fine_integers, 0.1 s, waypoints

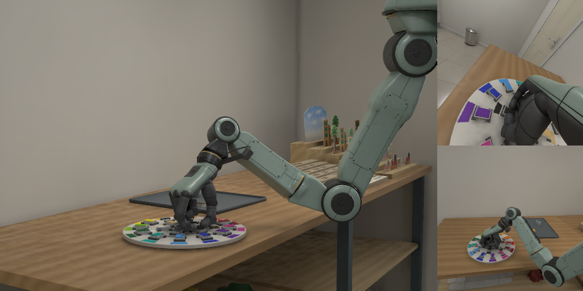R 449 400 18, -12 3 -99, 26 97 0, 6, tips 23 38 129, 24 72 131, 8 54 76, -13 51 67. Base. Camera -444 1566 364, 58 -81 -10, -82 -58 0
44875,39976,1807,-3908,-29887,-241,567,2250,3837,12872,2410,7192,13099,826,5436,7587,-1333,5143,6746,0,0,0

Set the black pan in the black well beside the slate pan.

44877,39972,1796,-4047,-29896,-248,964,2236,3446,12872,2359,7564,13101,829,5357,7653,-1328,5062,6796,3,-1,-5
